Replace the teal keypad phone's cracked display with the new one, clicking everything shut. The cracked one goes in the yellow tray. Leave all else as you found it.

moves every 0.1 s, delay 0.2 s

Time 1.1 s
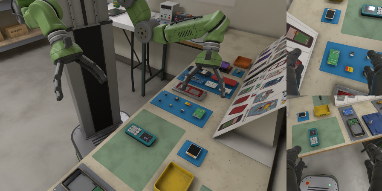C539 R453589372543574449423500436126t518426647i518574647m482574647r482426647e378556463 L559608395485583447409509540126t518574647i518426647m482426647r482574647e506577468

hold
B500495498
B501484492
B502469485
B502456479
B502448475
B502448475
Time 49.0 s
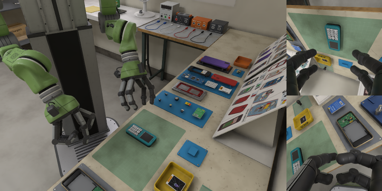C539 R458614339552576460417533454000t500500647i518511608m482511609r482489608e371577417 L499609375522579443564532569070t519543646i518457645m482457645r482543645e460573482

hold
hold
hold
hold
hold
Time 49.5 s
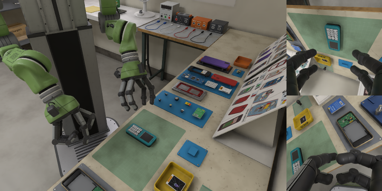C539 R458614339552576460417533454000t500500647i518511608m482511609r482489608e371577417 L499609375522579443564532569070t519543646i518457645m482457645r482543645e460573482

hold
hold
hold
hold
hold
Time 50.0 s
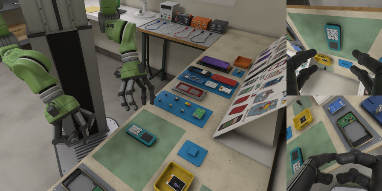C539 R458614339552576460417533454000t500500647i518511608m482511609r482489608e371577417 L499609375522579443564532569070t519543646i518457645m482457645r482543645e460573482

done
